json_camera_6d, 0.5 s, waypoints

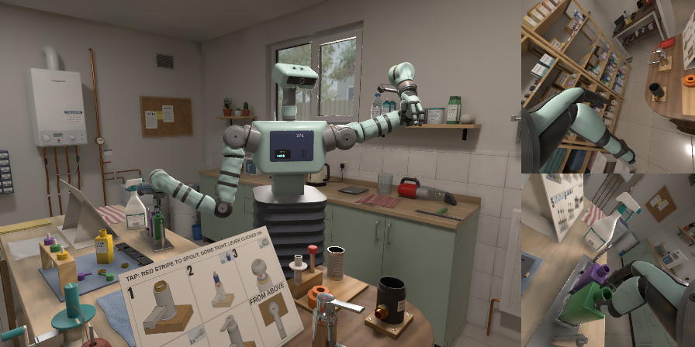R -470 180 1407, -2 98 19, -32 -19 93, 17, tips 13 23 104, 19 52 106, 3 52 105. L 519 -178 1077, 0 99 17, -9 -17 98, 81, tips 13 10 103, 18 -89 104, 3 -90 105. Base. Camera 571, -1 -99 -17
{"right": {"position": [-0.470, 0.180, 1.407], "rotation": [-0.947, 0.040, -0.320, -0.321, -0.189, 0.928], "gripper": 0.017, "thumb": [0.013, 0.023, 0.104], "index": [0.019, 0.052, 0.106], "middle": [0.003, 0.052, 0.105]}, "left": {"position": [0.519, -0.178, 1.077], "rotation": [-0.996, 0.019, -0.085, -0.087, -0.167, 0.982], "gripper": 0.081, "thumb": [0.013, 0.010, 0.103], "index": [0.018, -0.089, 0.104], "middle": [0.003, -0.090, 0.105]}, "base": [0.000, 0.000, 0.000]}

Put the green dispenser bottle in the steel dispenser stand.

{"right": {"position": [-0.469, 0.198, 1.410], "rotation": [-0.947, 0.040, -0.319, -0.321, -0.189, 0.928], "gripper": 0.002, "thumb": [0.014, 0.035, 0.101], "index": [0.018, 0.044, 0.103], "middle": [0.004, 0.049, 0.104]}, "left": {"position": [0.518, -0.178, 1.076], "rotation": [-0.996, 0.018, -0.085, -0.087, -0.171, 0.981], "gripper": 0.081, "thumb": [0.013, 0.010, 0.103], "index": [0.018, -0.089, 0.104], "middle": [0.003, -0.090, 0.105]}, "base": [0.000, 0.000, 0.000]}
